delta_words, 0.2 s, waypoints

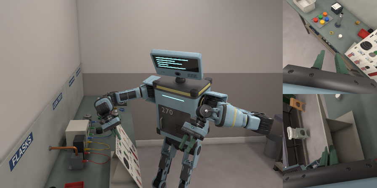R -124 702 1190, 49 79 -37, -86 50 -9, 3. L 226 601 940, -49 77 -42, -64 1 77, 31. Base. Camera 1776, 1 32 95, 100 -2 0

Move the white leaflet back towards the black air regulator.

R left 6 away 53 tipaway 0 close 2 L down 1 tipaway 0 B500500500
